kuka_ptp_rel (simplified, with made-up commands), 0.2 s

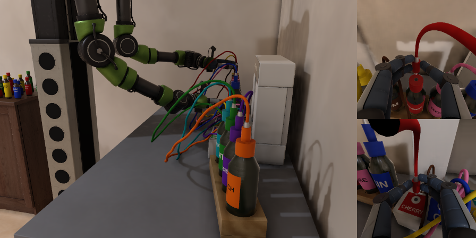R joints -34 -1 62 135 -29 -50, 536 77 123, 96 24 -11, 25 -97 6, 11, tips 0 -16 145, 12 11 146, -12 13 146. L joints 33 -9 93 84 -69 -2, 574 335 251, 99 5 -11, 5 -100 -7, 11, tips 0 14 145, 12 -13 146, -12 -14 147. Torso joints 764. Base. Camera 483 -1061 396, -13 95 -29, 99 13 0

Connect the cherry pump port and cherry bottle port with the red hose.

R: PTP_REL {A1 -0.10, A2 0.18, A3 -0.64, A4 0.71, A5 -0.27, A6 -0.77}
R: GRIP(0.0)
R: SET_thumb({thumb_x 0.0, thumb_y 2.7, thumb_z -1.4})
R: SET_index({index_x 0.0, index_y -2.2, index_z -1.6})
R: SET_middle({middle_x 0.0, middle_y -1.7, middle_z -0.7})
L: PTP_REL {A1 -0.09, A2 0.00, A3 0.12, A4 -0.81, A5 0.07, A6 0.75}
L: GRIP(0.0)
L: SET_thumb({thumb_x 0.0, thumb_y -1.9, thumb_z -0.9})
L: SET_index({index_x 0.0, index_y 1.9, index_z -1.0})
L: SET_middle({middle_x 0.0, middle_y 1.9, middle_z -1.0})
